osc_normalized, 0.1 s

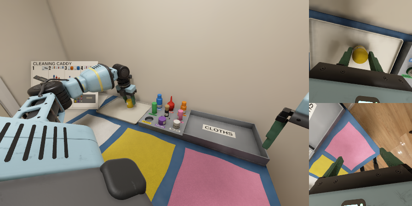R 498 19 203, 0 0 -100, 0 -100 0, 110. L 439 702 40, 19 10 -98, 49 -87 1, 48. Base. Head 55 30. Camera 190 74 408, 50 71 -50, 82 -57 0

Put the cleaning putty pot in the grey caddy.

[0.000, 0.000, 0.000, 0.000, 0.000, 0.000, -1.00, 0.000, 0.000, 0.000, 0.000, 0.000, 0.000, 0.19, 0.000, 0.000, 0.000, 0.000, 0.000]
